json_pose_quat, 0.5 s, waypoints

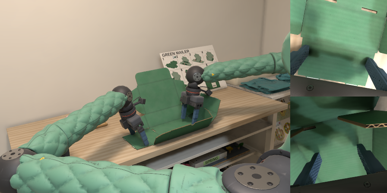R 753 -146 30, 0 20 -98, -100 0 0, 70. L 757 122 17, 0 -31 -95, -100 1 0, 110. Base. Camera -189 614 566, 82 -46 -33, -51 -86 -5
{"right": {"position": [0.753, -0.146, 0.030], "rotation": [0.072, -0.703, 0.704, 0.073], "gripper": 0.070}, "left": {"position": [0.757, 0.122, 0.017], "rotation": [0.111, 0.696, -0.700, 0.111], "gripper": 0.110}, "base": [0.000, 0.000, 0.000]}

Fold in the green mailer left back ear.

{"right": {"position": [0.753, -0.146, 0.012], "rotation": [0.073, -0.703, 0.703, 0.073]}, "left": {"position": [0.755, 0.120, 0.006], "rotation": [0.112, 0.693, -0.703, 0.111]}}
